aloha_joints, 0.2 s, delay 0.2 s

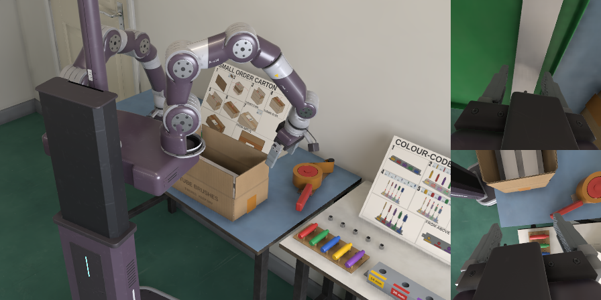R joints 56 3 57 82 18 54 -147, 276 -406 1032, 7 35 -93, 98 -21 -1, 94. L joints -1 51 49 56 -1 24 -12, 474 183 806, -1 1 -100, -24 -97 -1, 61. Torso joints 804. Base. Camera -1112 -998 2014, 73 42 -54, 50 -87 0
[-0.017, 0.891, 0.861, 0.975, -0.017, 0.422, -0.206, 0.65, 0.976, 0.048, 1.002, 1.433, 0.318, 0.945, -2.563, 1.00, 0.804, 0.000, 0.000, 0.000]

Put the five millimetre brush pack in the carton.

[-0.017, 0.961, 0.852, 0.933, -0.018, 0.397, -0.205, 0.65, 0.976, 0.050, 1.001, 1.433, 0.317, 0.946, -2.563, 1.00, 0.804, 0.000, 0.000, 0.000]
